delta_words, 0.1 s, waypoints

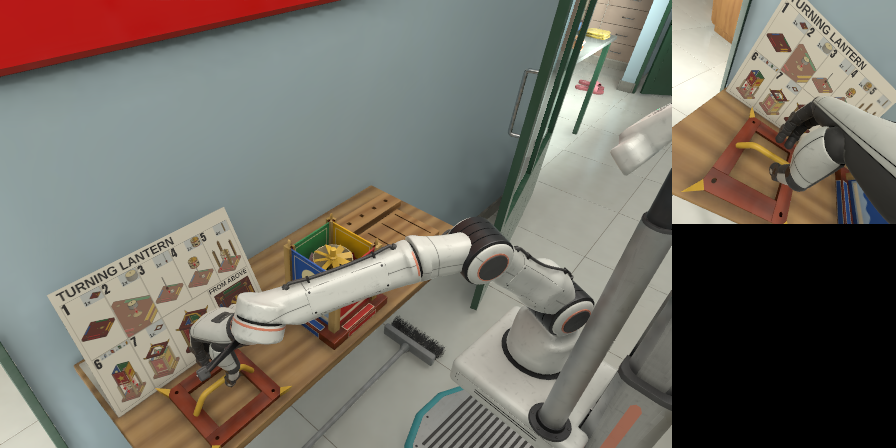R -223 857 599, 0 100 0, -74 0 68, 38, tips 21 37 176, 34 97 178, 9 96 178, -14 57 94, -30 55 84. Base. Camera 948, 2 61 79, 100 -3 0

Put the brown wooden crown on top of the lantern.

R down 15 close 7t500503500i500497500m500497500r500500500l500500499 B500499500
